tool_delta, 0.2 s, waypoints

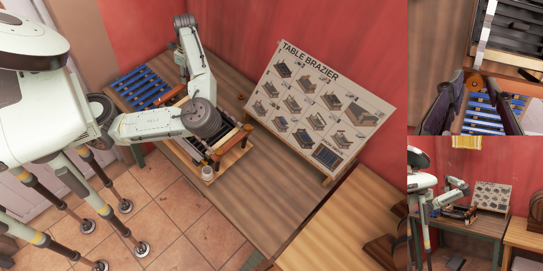R -65 851 826, 0 100 0, -57 0 -82, 36. Base. Camera 1022, 0 84 54, 100 0 0

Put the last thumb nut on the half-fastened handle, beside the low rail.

R503497476500500498506 B500500500
